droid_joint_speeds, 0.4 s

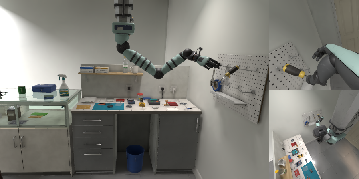R joints 100 50 87 69 -51 19, -303 -676 1417, -14 -85 -51, -99 11 9, 60, tips 14 10 124, 24 84 125, 5 84 125, -11 41 66, -27 38 59. Torso joints 492. Base. Camera -1527 -18 1514, 97 -6 -22, -5 -100 3

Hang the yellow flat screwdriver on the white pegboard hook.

done
